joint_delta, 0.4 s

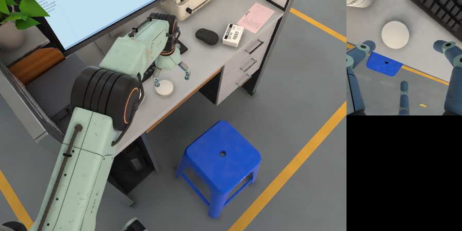R joints -31 56 56 -5 55 33, 568 352 849, 8 5 -100, 100 -1 8, 111, tips 0 -63 147, 55 32 147, -55 32 146. Torso joints 258. Camera 220 -108 1645, 27 36 -89, 73 -68 -6

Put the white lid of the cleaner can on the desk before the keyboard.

R549366685531338434499t500500500i500500500m499500500
